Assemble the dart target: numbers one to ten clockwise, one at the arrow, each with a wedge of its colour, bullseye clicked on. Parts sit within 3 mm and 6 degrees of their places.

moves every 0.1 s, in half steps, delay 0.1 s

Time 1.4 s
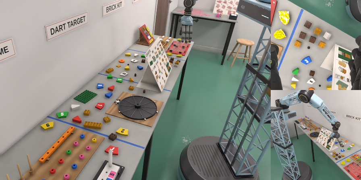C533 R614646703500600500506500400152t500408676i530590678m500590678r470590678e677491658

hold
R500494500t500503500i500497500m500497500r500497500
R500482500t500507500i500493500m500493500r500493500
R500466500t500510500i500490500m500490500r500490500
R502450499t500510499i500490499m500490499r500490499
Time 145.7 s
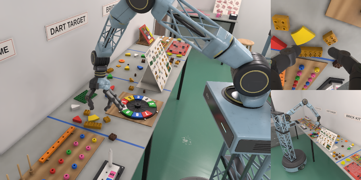C533 R460689497499596472599497487057t500455676i530625657m500536678r470624657e509532463

R494502502490532503500t500505500m500502500
R494502502491530504500t500505500i500501499r500501499
R493504500492530503500t500502499i500503498m500497499r500499500
R494506502492530503500t500501500i500504496m500501500r500501499
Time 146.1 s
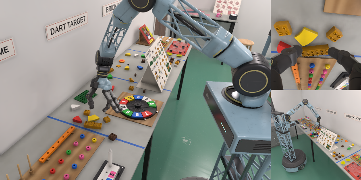C533 R458689497490594467594498466054t500459676i530621661m500536678r470623658e510532467

R496508501491530504500t500501500i500503497r500503497
R496508501492530506500t500502500m500502501r500503497
R494508499492530506500r500504496
R494510499492530506500t500501500r500505496
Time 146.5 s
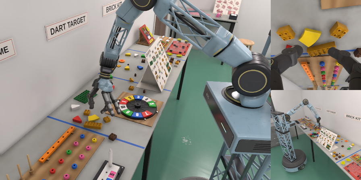C533 R457691497480591465585498447053t500461676i530624657m500537678r470621660e512532472

R494512502492530506500r500503497
R494514502493530508500r500504497
R496514501495528506500r500501499
R496512498495526506500
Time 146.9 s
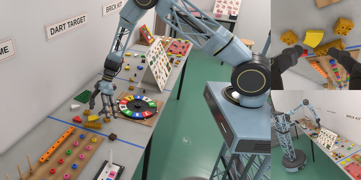C533 R455694497468588465571498430052t500461676i530624657m500537678r470625657e515532477

R497508500496520505500
R498506501498512504500r500502498
hold
R499502498500502500500
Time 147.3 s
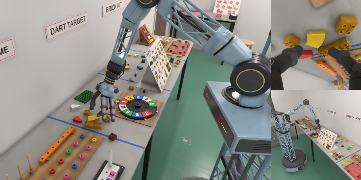C533 R455695498462587468562498422052t500461676i530624657m500537678r470622659e517532482

hold
hold
R502508499m500499500r500502498
R503520500499500498500t500501500r500503497
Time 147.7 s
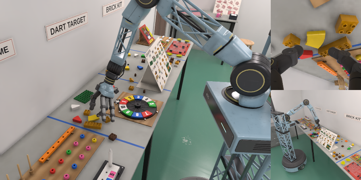C533 R454695498462587468562498421052t500461676i530624657m500537678r470623659e517532482

R503530500
R501532502
R500526500
R500518500
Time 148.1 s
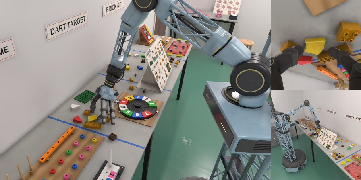C533 R455701497462587467562497422051t500462676i530624657m500536678r470622659e515536483

hold
hold
hold
hold
hold
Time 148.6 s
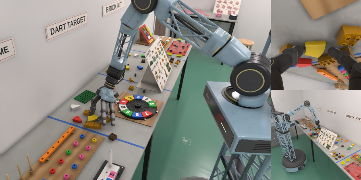C533 R455703498462587468562498421051t500462676i530624657m500536678r470622659e515538484

R500504500
R500508500498500501500
R500510500
R502510499
R502500499
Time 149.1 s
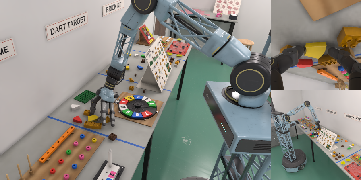C533 R454704498461586467562498421050t500463675i530624657m500536678r470622659e515539485

hold
Rt500499501
hold
hold
hold
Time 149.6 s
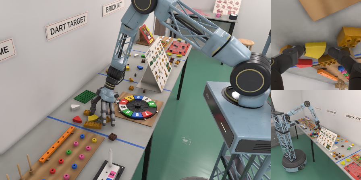C533 R455704498462586467562498421051t500462676i530624657m500536678r470622659e515539485

R500502497501498502500t500501500
R500504497t500502500m500498500r500502498
R502504499503500500500t500506500m500495500
R500502500m500495500
Rt500506500m500495500r500503497
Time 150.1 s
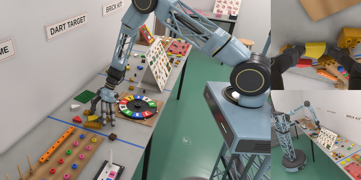C533 R455704498461586468562499422048t500463676i530624657m500534678r470622660e515539485

Rt500506500m500495500
Rt500503499m500497499
Rt500505498i500495504m500494498r500501499
Ri500493506m500494498r500498502
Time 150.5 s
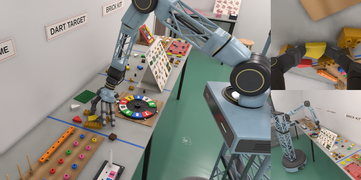C533 R455704497461587469562500422039t500467676i530624657m500529678r470621660e515538485

Rt500505499i500492506r500496503
Ri500492506r500496503
Ri500492506r500497503
Ri500493505r500495504
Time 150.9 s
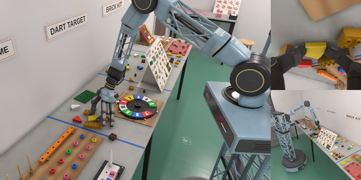C533 R455704497461587469562499422038t500468676i530615664m500529678r470616664e515539485

Ri500493505m500494499r500496503
Ri500494504r500498501
R500500500
R500498500
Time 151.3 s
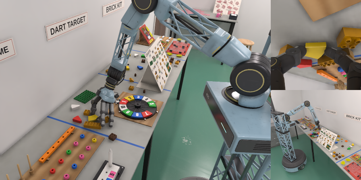C533 R455704497461587468562499422038t500468676i530609669m500529678r470610669e515539485

R500494500
R500488500
R500486500r500506496
R497484500i500501499r500507495
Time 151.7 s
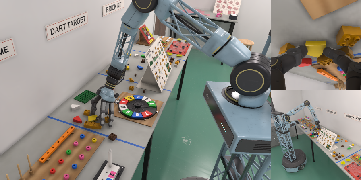C533 R455702497461587468562499422031t500471675i530606671m500525677r470608670e515538485

R499486498t500500501i500516489m500503501r500516487
R500488500r500513489
Ri500514489m500503501r500511491
Rr500508492
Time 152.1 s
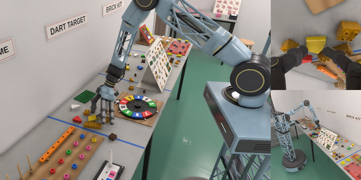C533 R455700497461587468562499422032t500471676i530620661m500526678r470619662e516535484

Ri500505496r500505496
R500500500502500499500t500498500m500503500r500504497
R499500498505502494500t500494500m500506500
R498498497511502487500t500491500m500509500r500501499
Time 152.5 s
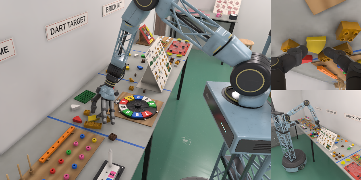C533 R455700498462587469562499422034t500470676i530624658m500528678r470624658e516535484

R495498494513504481500
R494498492516504478500r500501499
R494500495518506474500
R492502496522506472500
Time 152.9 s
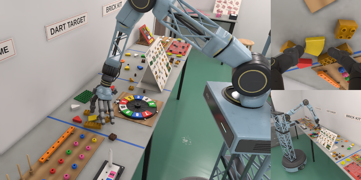C533 R454700497473594478560499420050t500463676i530625657m500535678r470623658e511534472

R491504494522504472500
R492506493522504472500
R495510496518506474500
R495512496516506478500e461558390
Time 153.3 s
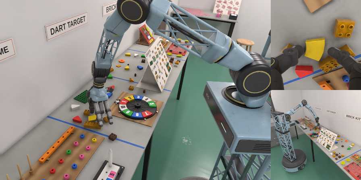C533 R453700496490599491557498418050t500462676i530625657m500536678r470623658e502538449

R498514497513504483500e467562398
R496512495509500489500e475558415
R499506498e487534452
R500502500502500499500
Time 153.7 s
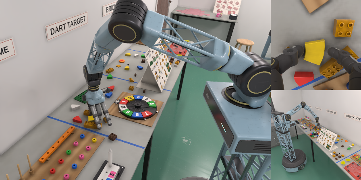C533 R452703495501600499555498417050t500462676i530625657m500536678r470623658e496549430

R501500502
hold
hold
R501502502
R501504502
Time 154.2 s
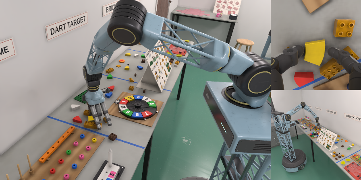C533 R452703496501600499555499416050t500462676i530625657m500536678r470623658e495551427

R500508500
R500508500
R500500500
Rt500499500
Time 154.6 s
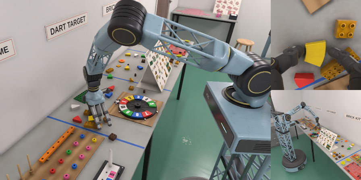C533 R452703496500600499555499416050t500463676i530625657m500536678r470623658e495551428

hold
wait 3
R502502499
Rt500502500m500499500
Rt500505500m500495500
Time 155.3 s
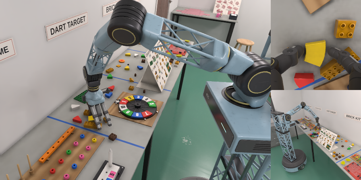C533 R452703496501600499555499416050t500462676i530625657m500536678r470623658e495551428

Rt500509500m500492500
Rt500505500m500495500
Rt500505500m500495500
Rt500502499i500499501m500497499r500501499
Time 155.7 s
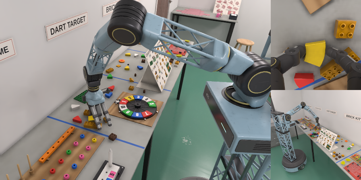C533 R452703496500600499555499416040t500467676i530625657m500530678r470623658e495551428

Rt500505499i500496504m500493498r500498501
Ri500493506m500493498r500494505
Rt500506499i500492507r500493506
Ri500492506r500495504
Ri500495504r500497502
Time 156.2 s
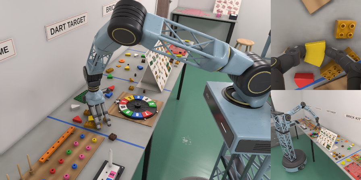C533 R452703496500600499555499416039t500467676i530614666m500529678r470614666e495551428

Ri500496503m500493499r500497502
Ri500495503
Ri500498501r500497502
R500500500i500499500m500493498r500496502
R500494500i500496502r500496502
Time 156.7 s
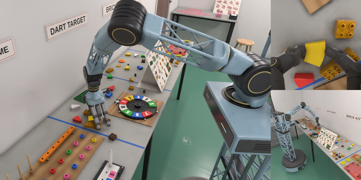C533 R453703496500600499555499416039t500467676i530610669m500529678r470611668e495551428

R500486500i500494503r500496502
R500476500i500493504r500495503
R500472500i500494503r500494503
R500470500e507484485
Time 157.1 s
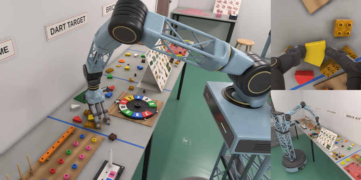C533 R453700496501600499555499416038t500468676i530604672m500529678r470605671e495550427

R500474500e505488484
R502480499e503492488
R500488500
hold
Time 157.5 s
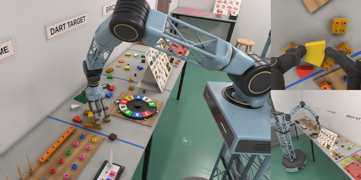C533 R453696496501600499555499416038t500468676i530601673m500529678r470601673e496547425

R500498500
hold
hold
R507500500
R516500498500496500500
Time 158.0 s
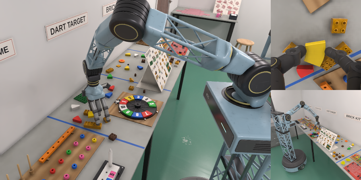C533 R453695496501600499555499416038t500468676i530601673m500529678r470601673e497547425

R529500499500494500500
R536498498500492500500
R545500497500492500500
R548500495500490500500
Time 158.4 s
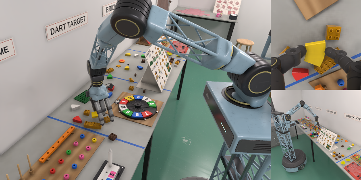C533 R459695495501600499558499419038t500468676i530601673m500529678r470601673e498544425

R551500495500488500500
R549500496500488500500
R545502497500492500500
R535502497500494500500
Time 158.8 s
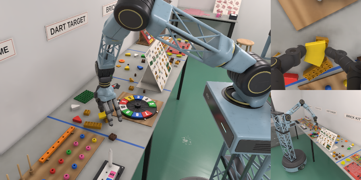C533 R469695494500600499565499424038t500468676i530601673m500529678r470601673e500538428

R522504499
R509504498499498498500
R502504499
hold
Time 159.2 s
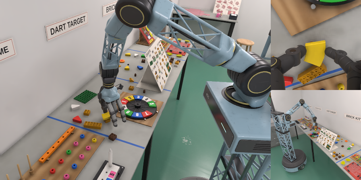C533 R473696494501600499566499425038t500468676i530601673m500529678r470601673e501536429

hold
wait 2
R500502500502498499500
R500506500
R500508500
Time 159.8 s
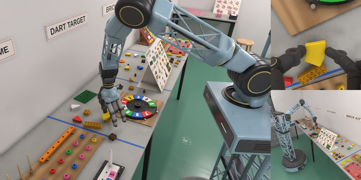C533 R473696494501600499567499425038t500468676i530601673m500529678r470601673e501536429

R500508500
R500506500
R500506500
R500500500
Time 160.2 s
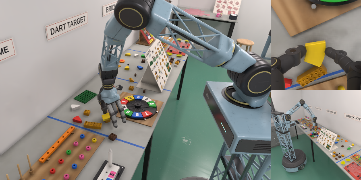C533 R472698494501600500567499426038t500468676i530601673m500529678r470601673e500538429

hold
hold
R502500499
hold
hold
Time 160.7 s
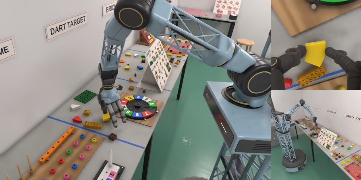C533 R473698494501600500567499426038t500468676i530601673m500529678r470601673e500537429

Rt500503499m500496499
Rt500501500m500499500
Rt500499500m500501500
hold
Rt500499500m500501500
Rt500498500m500501500
Rt500495500m500505500
Rt500493500i500511493m500506500r500512493
Rt500495500i500517489r500516490
Rt500498500i500519488m500502500r500516489
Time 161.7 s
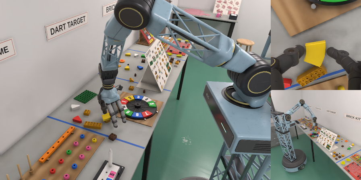C533 R473698494501600500567499426049t500463676i530603672m500535678r470603672e501537429

Ri500514490r500513490
Rr500509493
Ri500503497r500506495
Ri500505496
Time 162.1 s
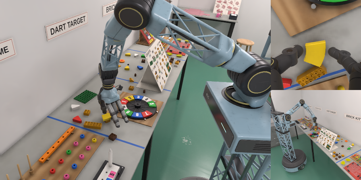C533 R473698494501600500567499426053t500461676i530621660m500537678r470621660e501537429

hold
Ri500504497r500501499
Ri500501499
R500500500498500501500
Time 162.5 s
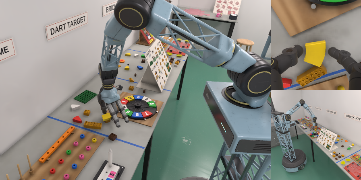C533 R473698494501600500567499426053t500461676i530625657m500537678r470624657e501537429

R500502500495500506500
R501502502491498511500
R504502505486498515500i500502498
R504502505481498519500
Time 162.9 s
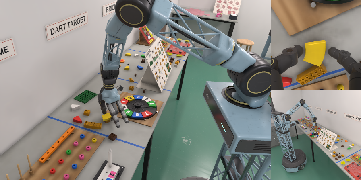C533 R473698494498600497567499426053t500461676i530623659m500537678r470624657e502535434

R504504505478498521500
R503502508477496522500i500503497
R505502506475496523500
R505504506476498525500
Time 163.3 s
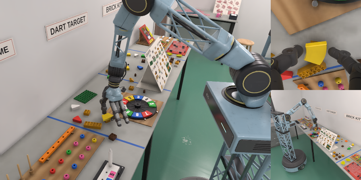C533 R473699495485597483569498428053t500461676i530623659m500537678r470624657e507531453

R505506506475500526500
R505506506475500523500
R504506505477498522500
R502504503478498521500
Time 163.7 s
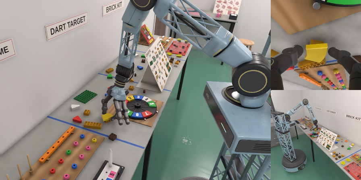C533 R474700495470590468570498428053t500461676i530622659m500537678r470624657e513532474

R505504504480500520500
R504504505485500516500
R503504500490498510500
R500500500
